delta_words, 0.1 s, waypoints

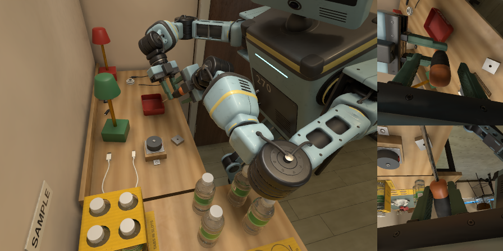R -25 450 667, 46 71 -54, 76 1 66, 27. L 0 416 640, -47 70 53, 46 71 -53, 65. Base. Camera 631, 5 67 74, 100 -7 0

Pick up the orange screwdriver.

R right 0 tipaway 0 close 26 L left 7 down 11 away 8 tipaway 0 B500501500
